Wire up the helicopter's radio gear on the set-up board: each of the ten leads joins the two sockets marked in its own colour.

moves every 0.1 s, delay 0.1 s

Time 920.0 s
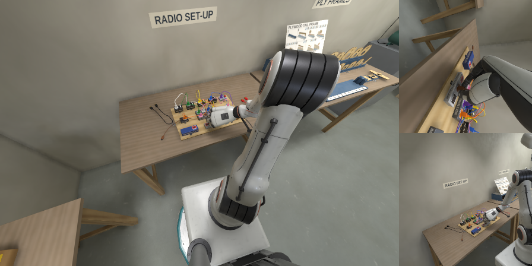C554 R522664398477574563406500466000t521550677i523581678m508562605r486557593l470556584e544536309

Rt505538483i507466483m500500495r500500496l501501496
Rt504538484i506465483m500500495r500500496l501501496
Ri507465483m500500495r500500496
Rm500500496r500501496l501501497
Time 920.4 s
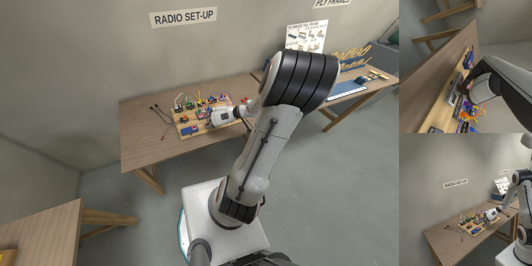C554 R522664398477574563406500466000t521552676i523581678m509562598r486557587l470557578e544536309

Rm500500496r500501496l500501497
R500498499m500500496r499501496l500501497
R500497499t505537484m500500496r499501496l500501497
R500496500m500501496l500501497
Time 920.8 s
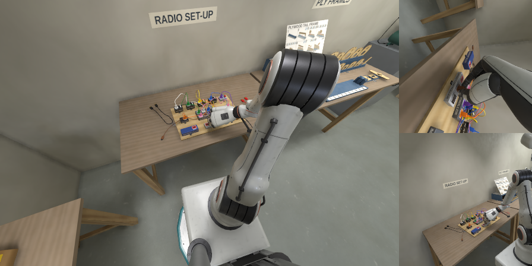C554 R522664398477574563406500466000t521552676i523580678m509562593r486558582l470558575e544536309

R500495500
R500493499m500501497r500502498l500501499
R500491499
R501490499
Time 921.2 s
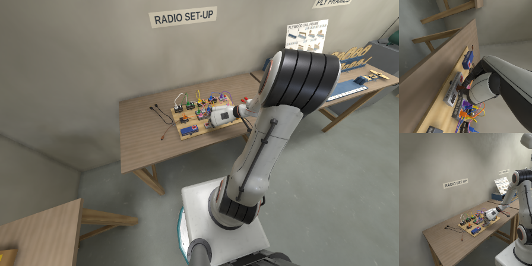C554 R522663398477575563406500466000t523552676i523580678m509563589r486560580l469559572e543535308

R501490499
R500491498
R500490499
R500493499
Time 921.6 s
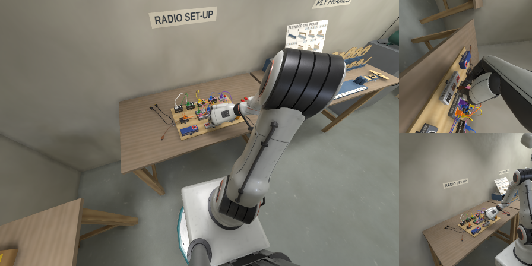C554 R522659399477574563406500466000t521552676i523580678m509563589r486560580l469560572e542535306

hold
hold
R497493504500499501500
R493486511501499502500
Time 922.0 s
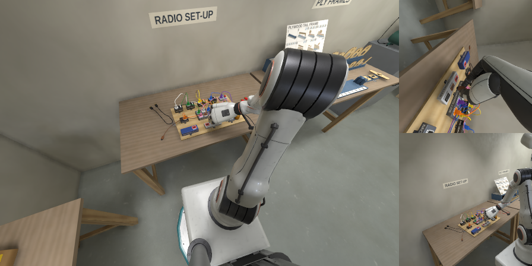C554 R522657399476574563406500465000t521552676i523580678m509563589r486560580l469560572e542534305

R486488522502499503500
R481495530502498503500
R481502531502498504500
R484507527503498504500
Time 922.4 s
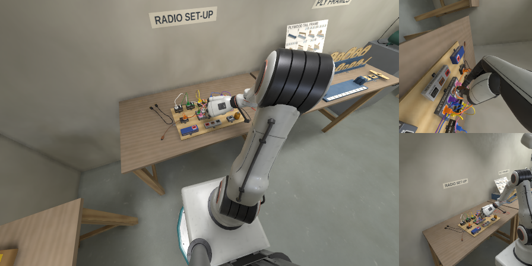C554 R514654411472572564407496463000t521552676i523580678m509563589r486560580l469560572e542537312

R490510517
R495510507
R498507501
R500502500
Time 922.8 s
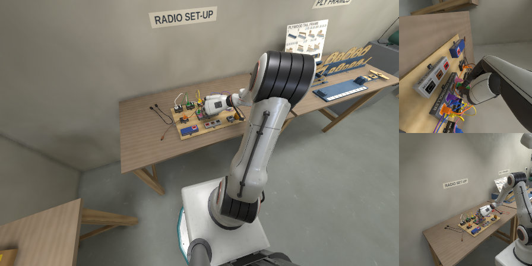C554 R511658416469570564408495461000t521552676i523580678m509563589r486560580l469560572e542540318

hold
hold
R500502499500501502500
R500504500500501503500
R501505500500500503500
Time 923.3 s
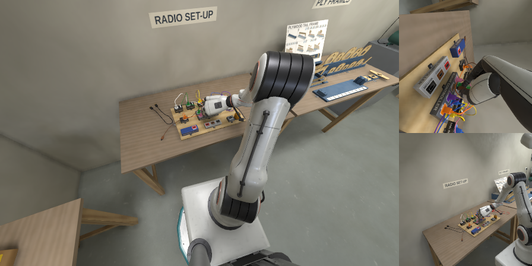C554 R511659416469569565408493462000t521552676i523580678m509563589r486560580l469560572e543541320

R500504500500500502500
R500504499
R500503499
R501503499
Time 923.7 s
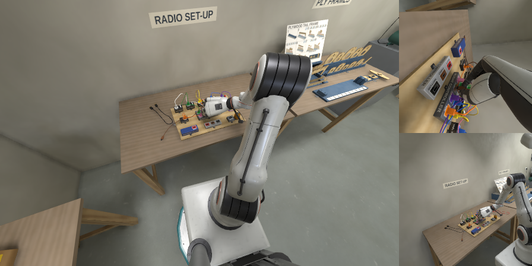C554 R511661417467569565408491462000t521552676i523580678m509563589r486560580l469560572e543542321

R500503499
R500503499
hold
hold
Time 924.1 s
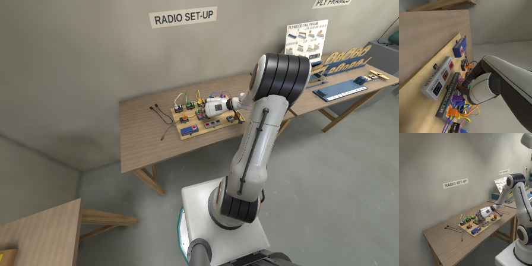C554 R511662417467569565408491462000t519553676i523580678m509563589r486560580l469560572e544543322

hold
R501502499500503505500
R502502499500505509500t509537484m500501500r499501500
R502502500499505506500
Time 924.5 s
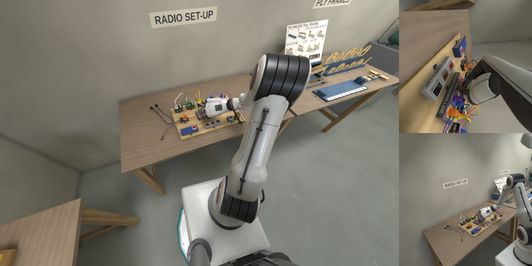C554 R511662416466567566407487465000t518553676i523580678m509563589r486560580l469560572e545544323

R500502501497503501500
R501502501499498502500
R503503500502493505500
R503504499504491503500
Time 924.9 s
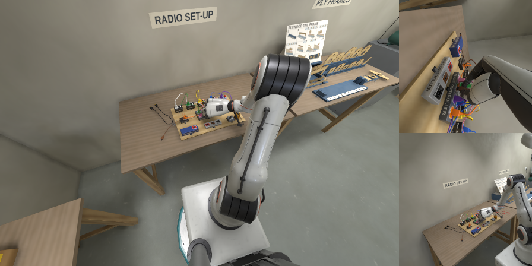C554 R512662417462566565408481465000t518553676i523581678m509564589r485561580l469560573e547546326

R502504500505492499500t511536484
R499503501503496496500
R498502501500501495500
R498503500498505498500
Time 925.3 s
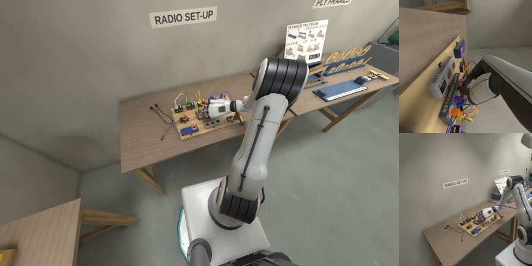C554 R512663416458564565411485457000t518554675i523582678m509564589r485561580l469560573e547546326

R500504500497507501500
R501505500498504502500t512535485
R501506500499500501500t507536484i507463482
hold
